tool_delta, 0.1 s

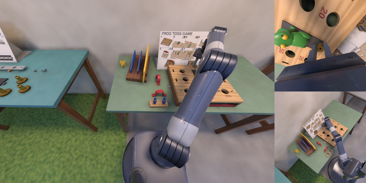R 449 445 573, -1 100 1, -71 -1 70, 25. Base. Head 0 53. Camera 561, 0 80 60, 100 0 0

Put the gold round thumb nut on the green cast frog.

R491489504501500501475
